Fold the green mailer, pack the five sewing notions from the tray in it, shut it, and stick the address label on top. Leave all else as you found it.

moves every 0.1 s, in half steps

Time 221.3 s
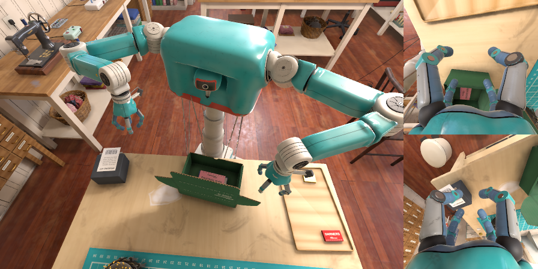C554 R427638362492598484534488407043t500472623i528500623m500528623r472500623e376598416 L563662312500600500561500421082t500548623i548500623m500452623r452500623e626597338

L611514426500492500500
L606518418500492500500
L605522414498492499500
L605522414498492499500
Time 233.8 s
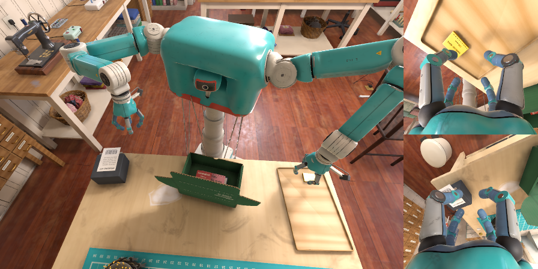C554 R427638362492598484534488407043t500472623i528500623m500528623r472500623e376598416 L604675329500600500493500400066t500539623i539500624m500460623r460500623e636569366

L566552504498512499500
L554546500500510500500
L531524501
hold
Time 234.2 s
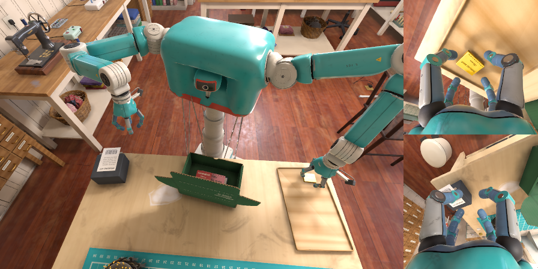C554 R427638362492598484534488407043t500472623i528500623m500528623r472500623e376598416 L613683330500600500487500401066t500539623i539500624m500460623r460500623e637571365

hold
hold
hold
L501508498t500498500i498500500m500501500r502500500
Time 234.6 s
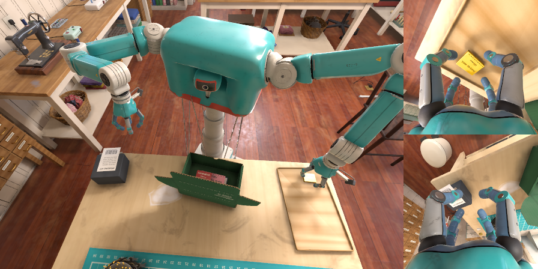C554 R427638362492598484534488407043t500472623i528500623m500528623r472500623e376598416 L613683330500600500487500401066t500539623i539500624m500460623r460500623e637571365

L498518499t500496499i494500499m500505500r506500499
L498520499t500485496i478500494m500521495r522500494
L500514500t500496499i494500499m500505499r506500499
L499510502t500502501i503500501m500498501r497500501
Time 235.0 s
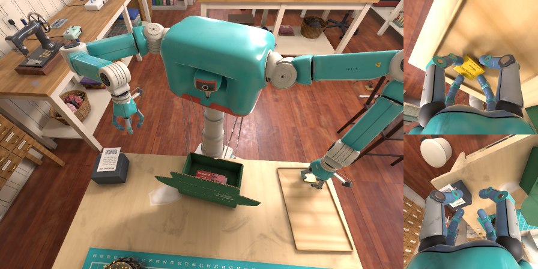C554 R427638362492598484534488407043t500472623i528500623m500528623r472500623e376598416 L612688329500600500487500401045t500530621i527500621m500471621r473500621e638575363

L501508503
L501508503r489500503
L501506503501500498500r488500503
Lr486500504
